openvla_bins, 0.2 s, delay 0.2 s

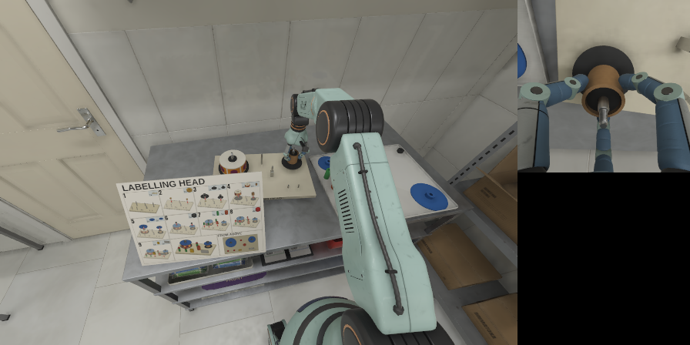R 154 -79 907, 0 65 76, -96 -21 18, 41, tips 0 -28 146, 25 14 146, -26 14 146. Base. Head -12 50. Camera 1564, 0 -65 -76

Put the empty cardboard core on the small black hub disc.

128 128 128 128 128 128 79 128 122 130 135 131 130 121 132 130 128 128 128 128 128
